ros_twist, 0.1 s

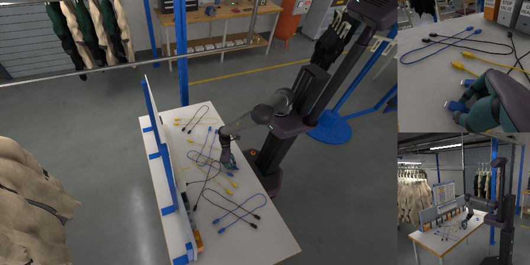R 425 172 14, -41 46 -79, 75 67 0, 5, tips 16 31 125, 16 59 125, 6 44 74, -10 40 66, -21 39 59. Base. Camera 863 679 1087, -23 -61 -76, -94 34 1

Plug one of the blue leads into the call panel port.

twist: {linear: {x: 0.000, y: 0.000, z: 0.000}, angular: {x: 0.00, y: 0.00, z: 0.00}}
gripper: {position: 0.000}
thumb: {thumb_x: 0.001, thumb_y: 0.029, thumb_z: -0.011}
index: {index_x: 0.003, index_y: -0.024, index_z: -0.008}
middle: {middle_x: 0.000, middle_y: 0.000, middle_z: 0.000}
ring: {ring_x: 0.000, ring_y: 0.000, ring_z: 0.000}
little: {little_x: 0.000, little_y: 0.000, little_z: 0.000}
cmd_vel: {linear: {x: 0.000, y: 0.000}, angular: {z: 0.00}}
